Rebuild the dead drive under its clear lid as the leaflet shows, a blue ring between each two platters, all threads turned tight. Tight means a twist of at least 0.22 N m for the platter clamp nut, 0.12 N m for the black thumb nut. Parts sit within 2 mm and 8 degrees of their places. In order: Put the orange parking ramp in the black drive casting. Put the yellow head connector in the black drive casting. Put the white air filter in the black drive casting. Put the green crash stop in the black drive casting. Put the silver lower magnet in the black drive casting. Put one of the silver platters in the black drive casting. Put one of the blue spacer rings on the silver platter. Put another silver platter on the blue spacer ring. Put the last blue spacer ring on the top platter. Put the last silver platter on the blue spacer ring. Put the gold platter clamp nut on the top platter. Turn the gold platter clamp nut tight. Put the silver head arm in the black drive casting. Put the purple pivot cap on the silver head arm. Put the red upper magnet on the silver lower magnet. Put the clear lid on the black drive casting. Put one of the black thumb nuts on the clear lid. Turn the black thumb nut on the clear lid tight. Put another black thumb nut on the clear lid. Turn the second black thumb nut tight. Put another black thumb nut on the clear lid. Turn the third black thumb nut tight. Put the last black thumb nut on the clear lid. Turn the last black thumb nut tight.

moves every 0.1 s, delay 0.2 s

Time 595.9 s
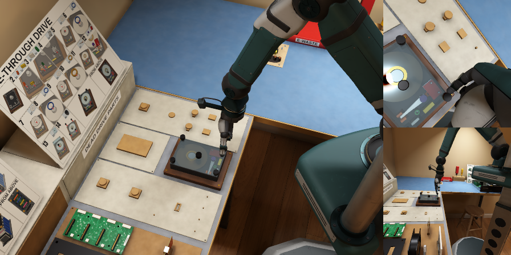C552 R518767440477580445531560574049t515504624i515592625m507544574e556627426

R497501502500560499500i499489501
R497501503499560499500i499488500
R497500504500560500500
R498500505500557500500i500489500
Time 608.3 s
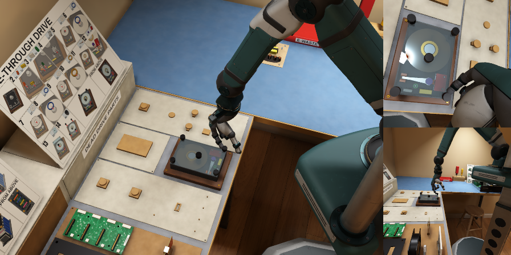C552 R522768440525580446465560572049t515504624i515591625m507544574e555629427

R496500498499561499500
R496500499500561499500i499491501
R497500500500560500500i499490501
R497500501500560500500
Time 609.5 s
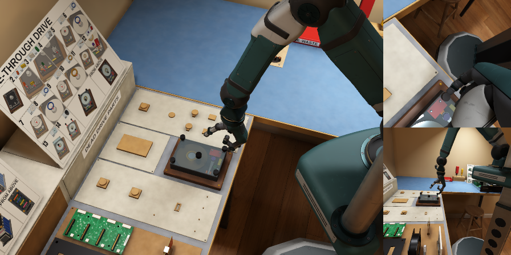C552 R517768445443580518576560476047t515504624i514587625m507544574e554627422

R500500499500444500500i501497500
R500500499500441500500i501499500
R500500499500440500500i502500500
R501500499500440500500i501501500
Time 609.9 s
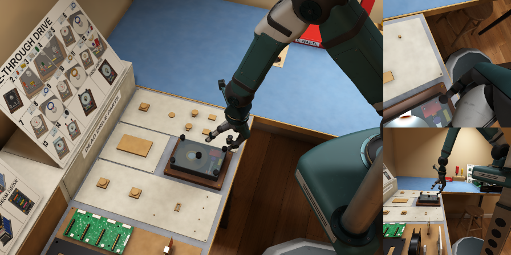C552 R518768443443580482576560523045t515504624i514584626m507544574e555627425

R501500499500440500500i501501500
R501500498500440500500i501502500
R502500499500441500500i501503500
R502500500500441501500i500503500
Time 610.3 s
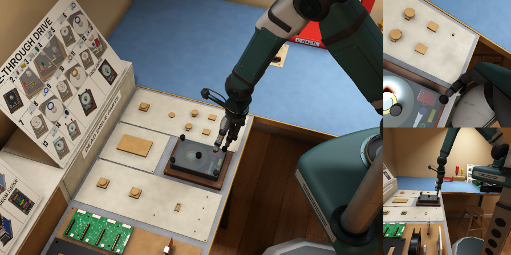C552 R519768441476580445533560573046t515504624i515586626m507544574e556628427

R502500500500440500500i500503500
R502499500500440500500
R501499501500440500500
R502500501500440500500
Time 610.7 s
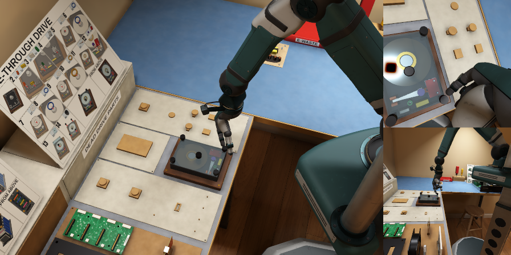C552 R522768441525580445467560573048t515504624i515590626m507544574e554630428

R501500501500441500500
R501500501500441500500
R500500502500440500500
R500500502500440500500
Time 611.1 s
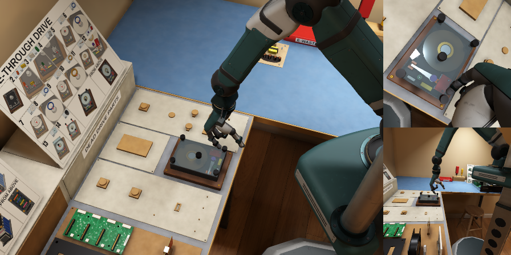C552 R524768443557580482424560524048t515504624i516590626m507544574e552631426

R500500502500441500500
R500500501500441500500
R499500501500440500500
R499500501500440500500
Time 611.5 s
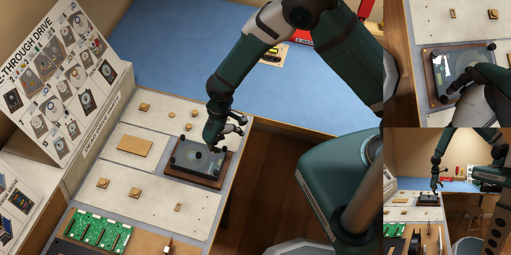C552 R523768446551580531432560459048t515504624i516590626m507544574e551631423

R499500501500441500500
R499500501500441500500
R499500500500440500500
R499499500500441500500
